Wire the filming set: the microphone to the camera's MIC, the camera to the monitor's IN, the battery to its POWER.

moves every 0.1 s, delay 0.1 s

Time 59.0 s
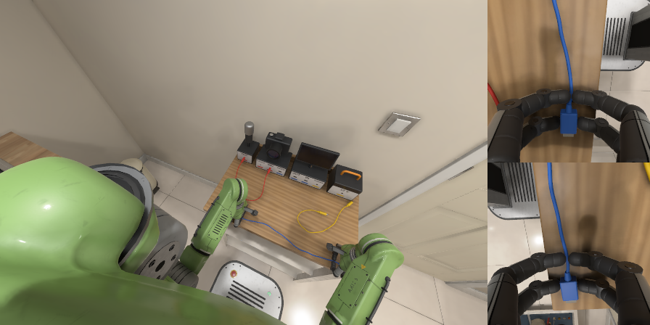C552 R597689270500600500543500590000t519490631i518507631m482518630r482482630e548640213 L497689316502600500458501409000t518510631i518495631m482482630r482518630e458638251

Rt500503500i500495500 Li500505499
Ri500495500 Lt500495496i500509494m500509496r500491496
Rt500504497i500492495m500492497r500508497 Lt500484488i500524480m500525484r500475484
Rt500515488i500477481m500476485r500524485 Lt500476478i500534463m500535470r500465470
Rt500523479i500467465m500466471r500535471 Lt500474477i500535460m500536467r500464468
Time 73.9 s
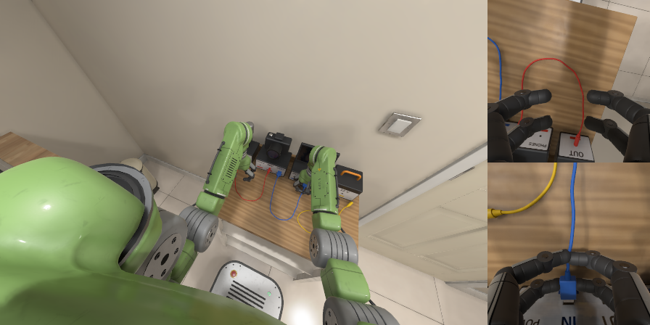C553 R577680347500600500408500540000t522496630i518505632m482514631r482483632e564624271 L499656350500600500403500524040t519528631i518472631m482472631r482528631e472615280

R502499504m500460460
R503498505
R504498506
R504498507 L500500500
R505498508
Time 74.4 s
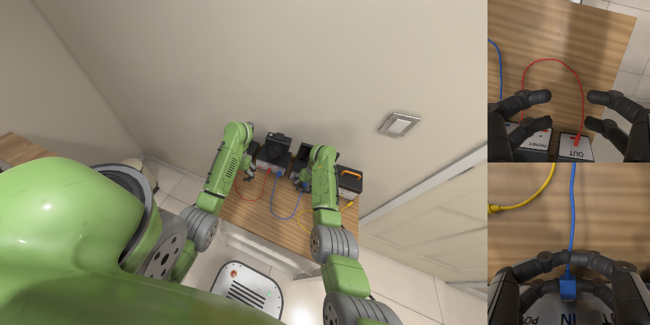C552 R577680348500600500409500540000t522496630i518505632m482514631r482483632e564623273 L499656350500600500403500524040t519528631i518472631m482472631r482528631e473616281

R505498509
R506497510
hold
R504496507
hold
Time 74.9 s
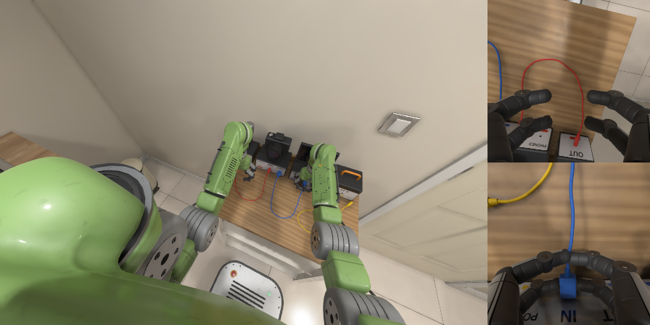C552 R578680351500600500409500541000t522496630i518505632m482514631r482483632e565622275 L499656350500600500403500524040t519528631i518472631m482472631r482528631e473616282

hold
hold
R502498502
R501498501
R501498499
R500497497
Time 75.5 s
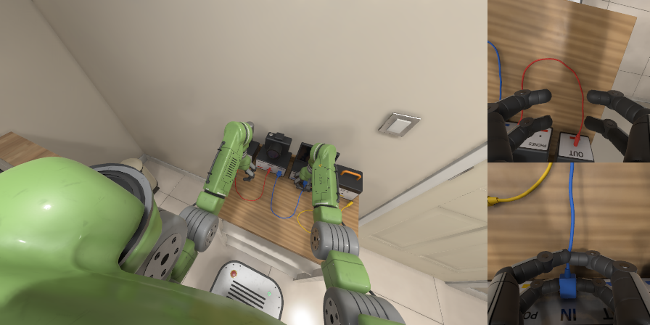C552 R578680350500600500409500541000t522496630i518505632m482514631r482483632e565622275 L499656350500600500403500524040t519528631i518472631m482472631r482528631e473616281

hold
hold
hold
Rt496524478i500463461m500462466r500540465
Rt496522481i500465467m500465471r500537470
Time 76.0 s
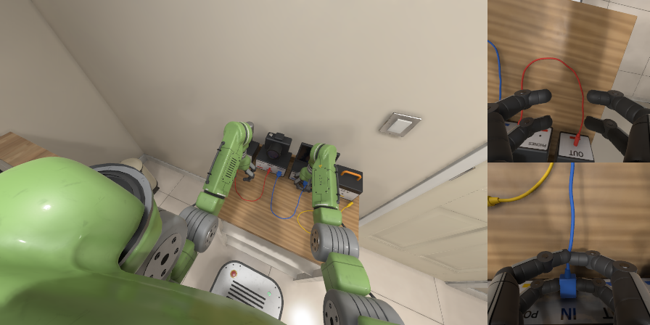C553 R578680349500600500408500540000t522496630i518505632m482514632r482483632e564622273 L499656349500600500403500524040t519528631i518472631m482472631r482528631e472615280

Rt496520483i500468471m500468476r500534475
R500499497t497517484i500471475m500472481r500530480
Rt497514488i500476481m500477486r500525485
Rt497511491i500481486m500482490r500520490
R501499498t497508492i500485489m500486492r500516492
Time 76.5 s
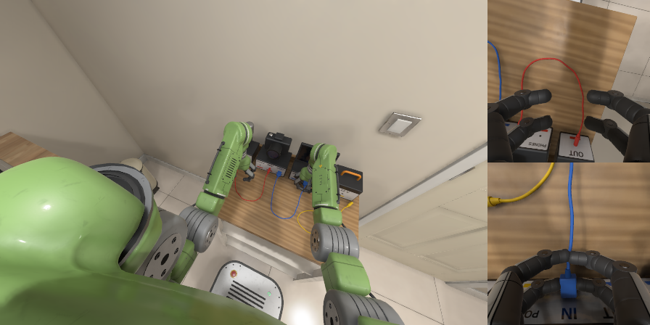C553 R578680349500600500408500540000t521495634i518506634m482515632r482484633e564622273 L499656349500600500403500524040t519528631i518472631m482472631r482528631e472615280

Rt497507494i500487491m500488494r500514494
R500495496t497506494i500489492m500489495r500512495
R498488492t498506495i500490493m500490496r500511495
R496481486t498504495i500492493m500492495r500510495
R496476478500501500500t499497497i500501496m500496496r500504496
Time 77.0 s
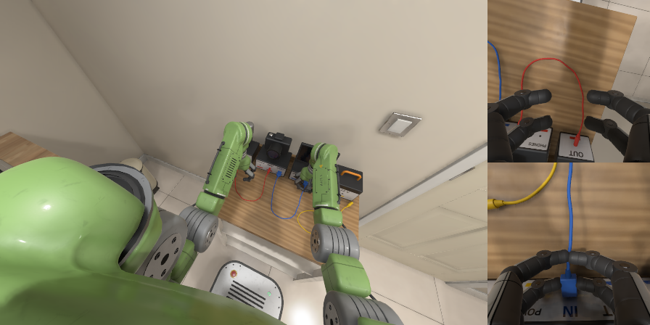C553 R578678348500600500408500540000t521495634i518506634m482516634r482484634e564622272 L499656349500600500403500524040t519528631i518472631m482472631r482528631e472615280

R507480471500503500500t498489497i500510496m500503497r500498497
R529487470500505500500t499485500i500515498m500510501r500490501
R546498472499506500500t499489500
R552503474499506500500
R553505475499507500500t500499499
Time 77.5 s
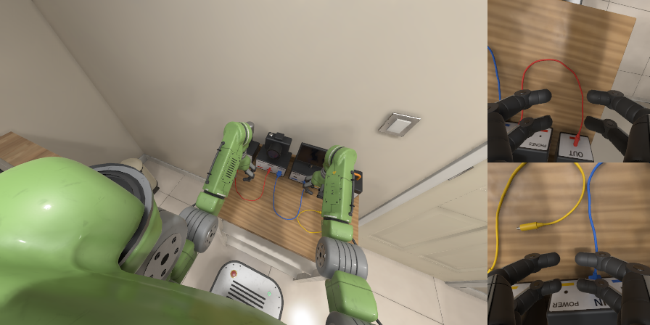C552 R588670337500600501411500546020t518481632i518517630m482518631r482482631e568624264 L499656350500600500403500524040t519528631i518472631m482472631r482528631e473616281

R552504475499507500500
R550503476500506500500
R548503479500506499500
R542502485500506499500
R534502493500504499500
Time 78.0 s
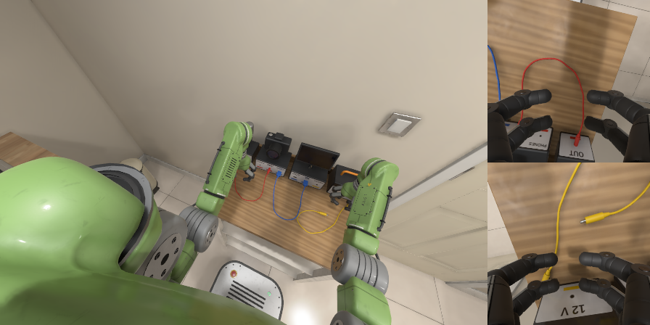C552 R615673324499600500417499556024t518480631i518520630m482520631r482480631e577624259 L499656350500600500403500524040t519528631i518472631m482472631r482528631e472616281

R522501498
R509500500500501499500
hold
hold
R498498498500500500500
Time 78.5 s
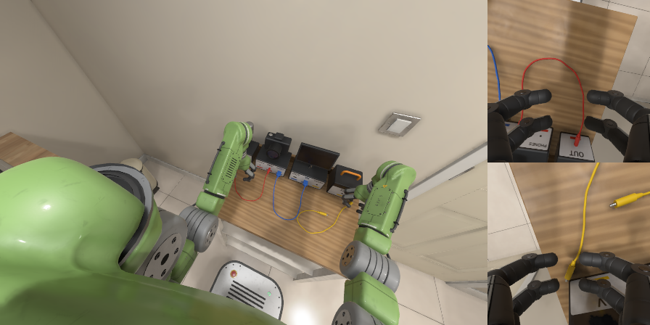C553 R625674323500600500420500560024t518480631i518520630m482520631r482480631e582623260 L499656350500600500403500524040t519528631i518472631m482472631r482528631e472615280

hold
hold
R500512503500499500500t500498500i500502500m500502500r500498500
R500522505
R501524505i500501500
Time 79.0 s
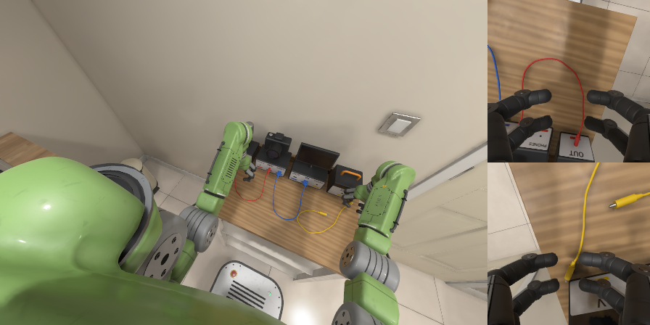C552 R625675323500600500419500559024t518480630i518520630m482520631r482480631e582623260 L499656350500600500403500524040t519528631i518472631m482472631r482528631e472616281

R501520504
R501516503
R501514501
R501509501
R500507500
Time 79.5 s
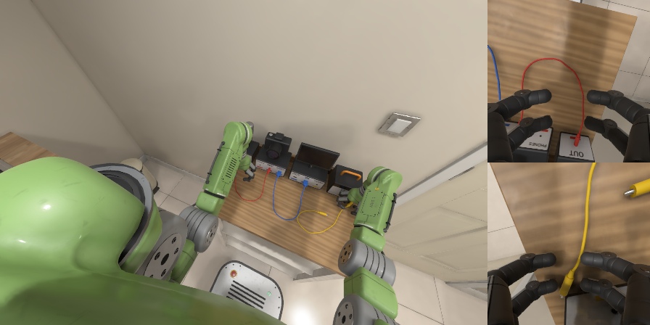C553 R626686326500600500419500559027t518478630i518521630m482522631r482478631e583626262 L499656350500600500403500524040t519528631i518472631m482472631r482528631e472616281

R500505500
R500505499
R500504499
Ri500501503
R501503499500499500500
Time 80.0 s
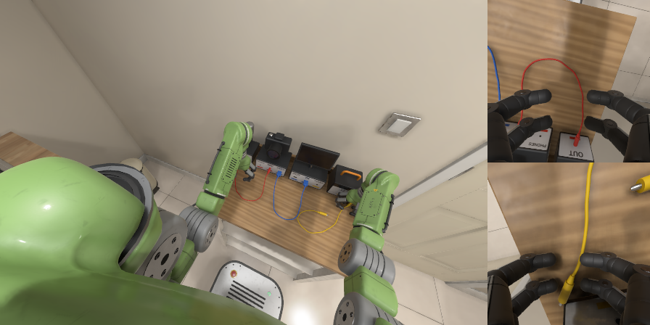C552 R627689326500600500419500559026t518478630i518520628m482522631r482478631e583626263 L499656350500600500403500524040t519528631i518472631m482472631r482528631e473616281

Rt500504500i500500503m500497500r500503500
Rt500505500i500497502m500495500r500505500
R501503498t500505500m500495500r500505500
Rt500503500i500502502m500495500r500505500
R502503497t500503500m500495500r500505500
